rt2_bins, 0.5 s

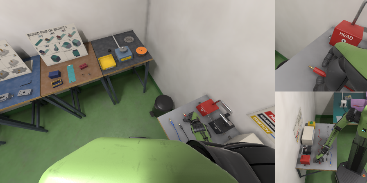R 358 -373 1, 24 25 -94, 65 -76 -3, 15, tips 17 25 106, 17 68 108, 6 43 72, -10 41 64. Base. Camera 115 2 823, 48 2 -87, 4 -100 0

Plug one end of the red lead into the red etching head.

0 128 128 137 128 128 128 213 128 128 128 128 128 128 128 128 129 128 128 128 128 128 128
